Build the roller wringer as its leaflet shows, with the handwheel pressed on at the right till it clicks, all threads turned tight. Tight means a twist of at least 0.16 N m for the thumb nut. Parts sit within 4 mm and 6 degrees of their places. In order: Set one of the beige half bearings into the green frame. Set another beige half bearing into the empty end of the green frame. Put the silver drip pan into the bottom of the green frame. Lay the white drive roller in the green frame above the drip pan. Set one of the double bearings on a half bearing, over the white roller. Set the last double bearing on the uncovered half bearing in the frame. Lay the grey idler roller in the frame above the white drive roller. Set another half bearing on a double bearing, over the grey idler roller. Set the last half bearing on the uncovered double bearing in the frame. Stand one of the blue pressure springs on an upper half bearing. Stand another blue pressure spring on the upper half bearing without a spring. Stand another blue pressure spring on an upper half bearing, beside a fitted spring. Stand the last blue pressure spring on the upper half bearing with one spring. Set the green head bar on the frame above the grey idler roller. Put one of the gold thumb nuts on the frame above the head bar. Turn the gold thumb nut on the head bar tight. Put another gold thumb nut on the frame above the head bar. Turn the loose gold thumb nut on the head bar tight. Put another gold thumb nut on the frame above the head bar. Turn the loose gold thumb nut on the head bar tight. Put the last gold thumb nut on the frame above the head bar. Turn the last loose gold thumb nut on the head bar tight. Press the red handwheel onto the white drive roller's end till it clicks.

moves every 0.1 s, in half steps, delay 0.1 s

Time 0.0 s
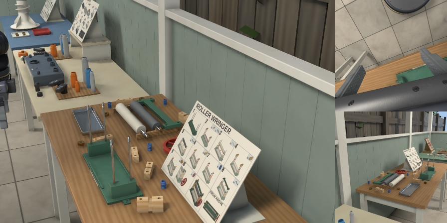C525 R377648546500600500472500596110e305568582

hold
B503500501
B512500503
B524499505
B535499508
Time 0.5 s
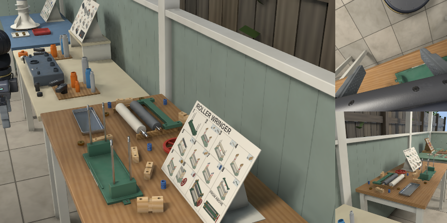C525 R381648548500600500471500596110e310568584

B545499510
B553499512
R503500501 B559499513
B562499514
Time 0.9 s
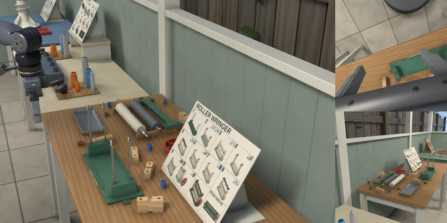C525 R405648559500600500468500595110e332568592

B564499515
B564499515
B560499513
B555499512
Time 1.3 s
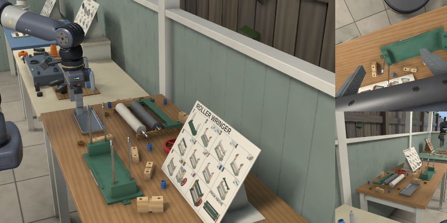C525 R433648572500600500464500593110e358568602

B547500511
B538500509
B527499506
B515499504
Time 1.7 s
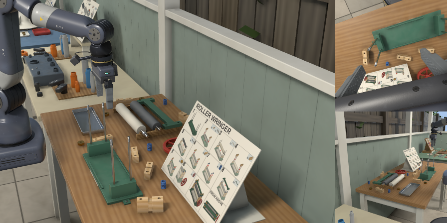C525 R450648582500600500461500592110e374568609

hold
hold
hold
hold
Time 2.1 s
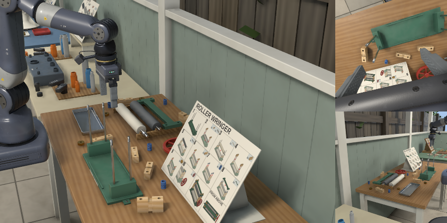C525 R451648582500600500461500592110e375568610

hold
hold
R506512504500502500494
R513528510500506500500
R522546517500512500500
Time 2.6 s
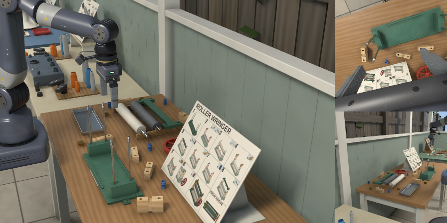C525 R452650583500600500462500592104e377568609

R530564523500516500500
R537578529500518500500
R542588531500522500500
R543592533499522498500
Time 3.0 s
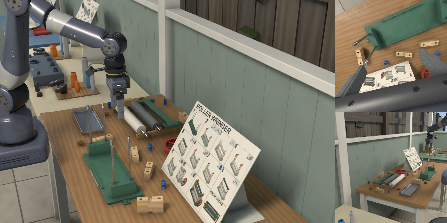C525 R459665588499600500474500597104e388572608

R545594534499522498500
R545594534501522497500
R545594534501522497500
R543592533500522500500
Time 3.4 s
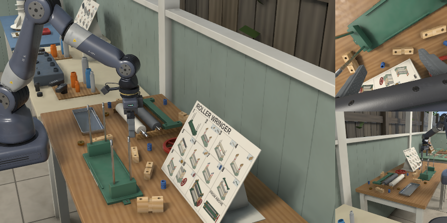C525 R469686596500600500491500600104e405580608

R543588533500522500500
R538580530501518497500
R530566523501516497500
R521548515499512498500
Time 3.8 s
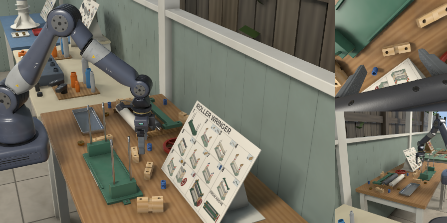C525 R479705602500600500506500600104e419591610

R514528509499506498500
R507512506
R501502502500502500500
hold
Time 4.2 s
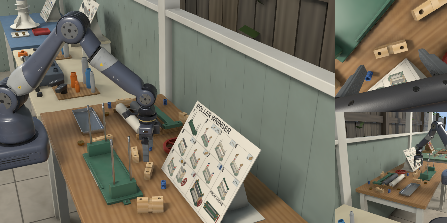C525 R482711604500600500511500599104e422594610

hold
hold
hold
R497498499
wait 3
R497510499
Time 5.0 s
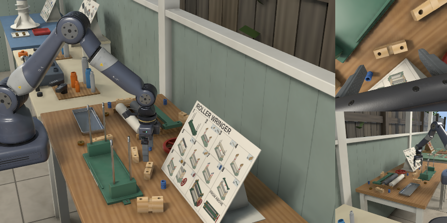C525 R481711604500600500511500599104e422594610

R497526499
R499548496
R499560496
R497560499
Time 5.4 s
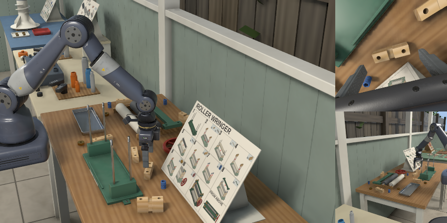C525 R481720604500600500512500599104e426599609

R497552499
R497540499
R499528498
R498514501
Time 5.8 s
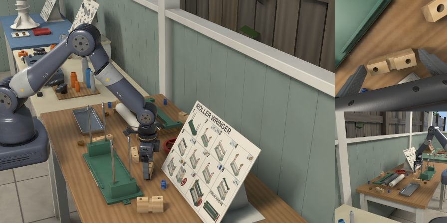C525 R481730603500600500512500599104e431605609

R498504501
hold
hold
R498498501502502499460
R498498501502502499460
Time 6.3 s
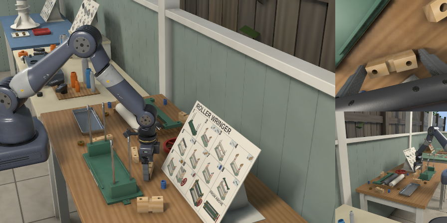C525 R481730604500600500512500599100e431605609

R499498498500500500460
R499500498500500500460
R498500501500500500490
R498500501500500500490
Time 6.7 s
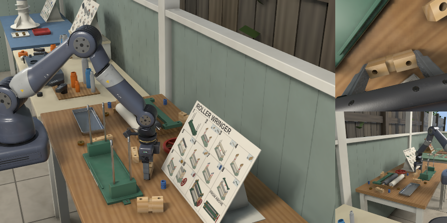C525 R481730604500600500512500599085e431605609

R497490499500498500490
R497472499
R496446495500490500500
R494420490500474500500
R488404481500454500500
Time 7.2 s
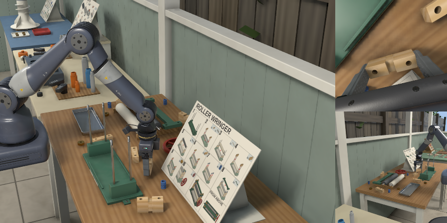C525 R481722603500600500506500600085e425598609

R483400472500434500500
R479400469500422500500
R479400467498416501500
R478402466498416501500
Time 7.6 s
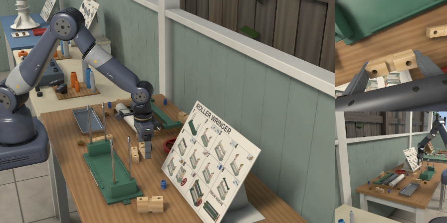C525 R477700597501600500456500590085e412586607

R478408466501418502500
R474412461501416502500
R472422455500416500500
R468432450500418500500
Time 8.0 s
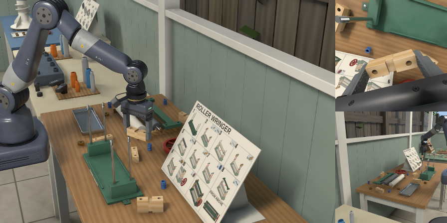C525 R472680589500600501411500545085e401578605

R464442445498416501500
R462456442498420501500
R462470440500428500500
R464482447500442500500
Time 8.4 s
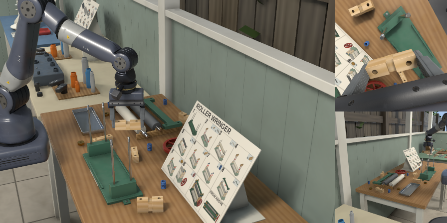C525 R464669577500600500401500486085e392574602

R474492461500460500500
R485498478498478501500
hold
R497500499500498500500
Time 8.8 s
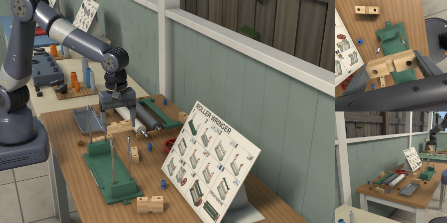C525 R459668570500600500408500461085e390574601

hold
hold
R504504488498500501506
R508512476497502499500
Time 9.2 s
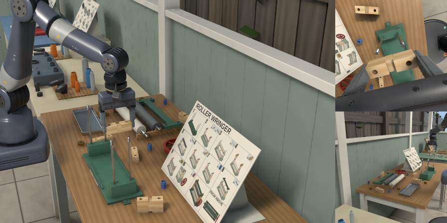C525 R459668569500600500408500461085e391574600

R505518481
R501518491
R499518498
R500518500
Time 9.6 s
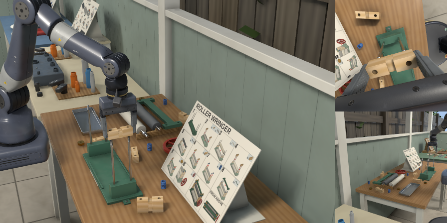C525 R460672566500600499408500461086e393575599

R500522500
R498526501
R498530501508500503500
R497534503518500508500
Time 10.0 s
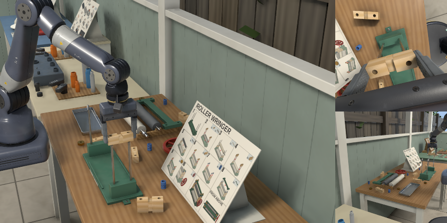C525 R460677566500600500408500461086e396577597

R497534503525500510500
R497536503528500511500
R497536503528500513500
R495536504528500513500
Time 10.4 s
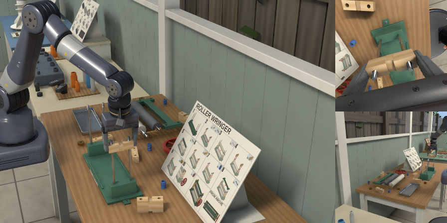C525 R460685566492598518408500461086e404584589

R497534503528500513500
R497536503528500513500
R496546501521500509500
R496556501513500506500
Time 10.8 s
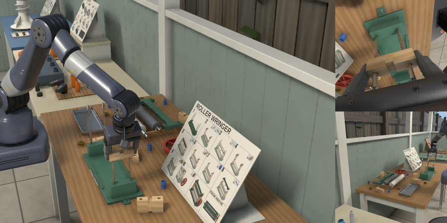C525 R460693567484591538408500461086e412594581

R496564501
R496566501
R496562501
R496554501
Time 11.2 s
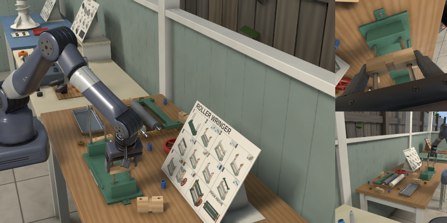C525 R460706567483589542408500461086e417601577

R496542501
R496530501
hold
R496504501
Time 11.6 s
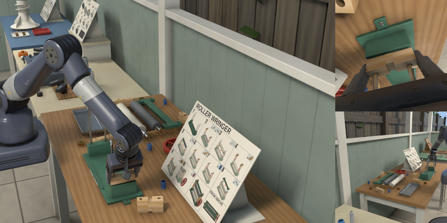C525 R460714567483589542408500461086e419605576

hold
hold
R496502501500500500514
hold
hold
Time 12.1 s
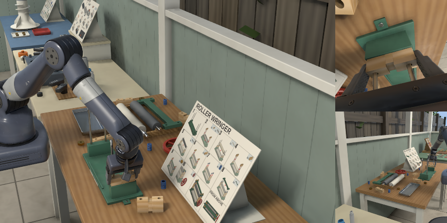C525 R460715567482589542408500461094e419605575

hold
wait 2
R498498501
R498494501500500500504
R499482498
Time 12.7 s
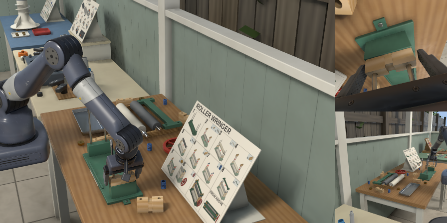C525 R460714567482589542408500461103e419605576

R502464495
R505440490
R505420492
R502408512500502500500
